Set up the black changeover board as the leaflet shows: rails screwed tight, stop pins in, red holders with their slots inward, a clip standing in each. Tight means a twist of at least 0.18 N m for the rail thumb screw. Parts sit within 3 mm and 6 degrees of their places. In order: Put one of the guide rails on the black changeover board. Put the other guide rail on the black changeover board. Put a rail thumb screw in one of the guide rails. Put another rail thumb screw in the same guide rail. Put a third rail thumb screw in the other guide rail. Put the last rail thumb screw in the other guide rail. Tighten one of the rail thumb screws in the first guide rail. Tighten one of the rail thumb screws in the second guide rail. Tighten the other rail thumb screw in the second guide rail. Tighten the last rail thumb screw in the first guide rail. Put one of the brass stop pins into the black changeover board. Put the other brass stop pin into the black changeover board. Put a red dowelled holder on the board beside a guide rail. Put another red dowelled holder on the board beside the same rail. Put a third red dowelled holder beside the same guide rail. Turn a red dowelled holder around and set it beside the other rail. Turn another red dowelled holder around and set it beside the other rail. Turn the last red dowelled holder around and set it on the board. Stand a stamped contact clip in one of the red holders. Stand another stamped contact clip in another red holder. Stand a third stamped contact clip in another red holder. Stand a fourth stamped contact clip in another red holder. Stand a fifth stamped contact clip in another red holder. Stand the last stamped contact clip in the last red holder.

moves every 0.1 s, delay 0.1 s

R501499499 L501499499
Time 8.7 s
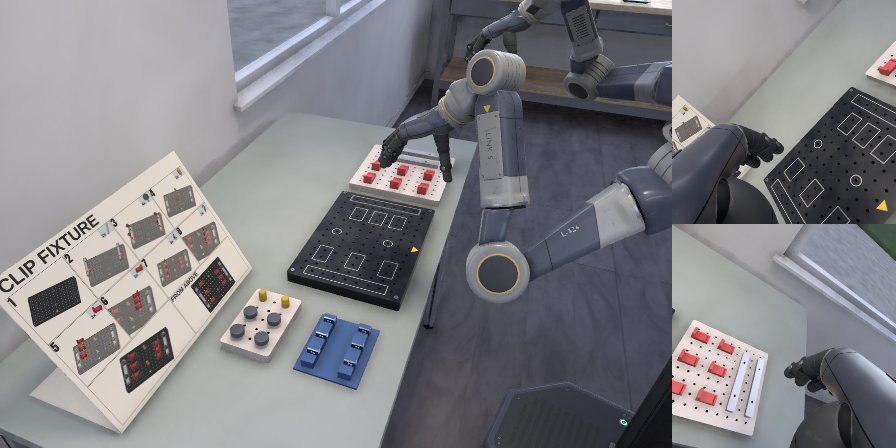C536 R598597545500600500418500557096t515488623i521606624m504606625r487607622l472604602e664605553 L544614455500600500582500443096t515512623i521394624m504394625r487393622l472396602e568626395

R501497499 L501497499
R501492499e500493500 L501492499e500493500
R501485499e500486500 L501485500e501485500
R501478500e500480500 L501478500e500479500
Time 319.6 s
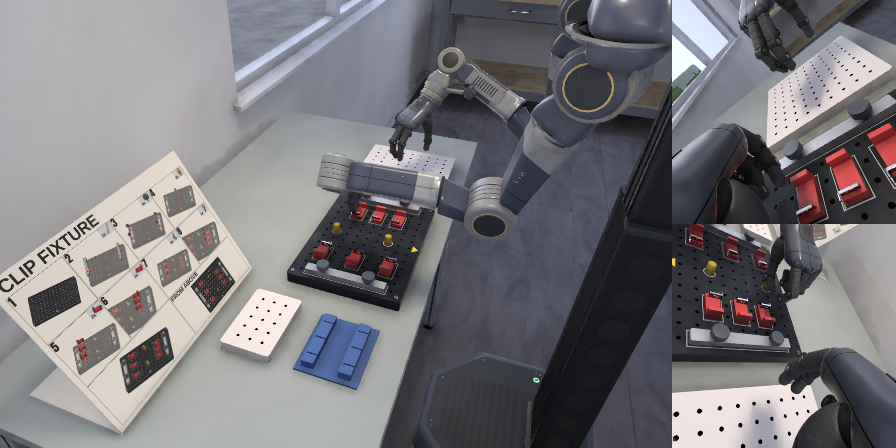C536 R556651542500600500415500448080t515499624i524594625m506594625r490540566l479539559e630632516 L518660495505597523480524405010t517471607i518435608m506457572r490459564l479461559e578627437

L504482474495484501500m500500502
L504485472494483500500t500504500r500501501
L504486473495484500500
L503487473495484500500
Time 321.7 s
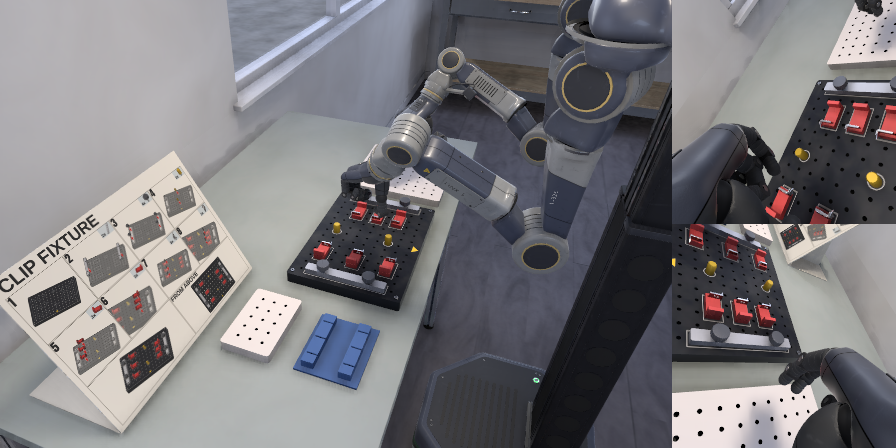C536 R556651542500600500415500448080t515499624i524594625m506594625r490540566l479539559e630632516 L522642460500600500552500414024t517480607i516426608m506457574r490460566l479461560e595632421

done
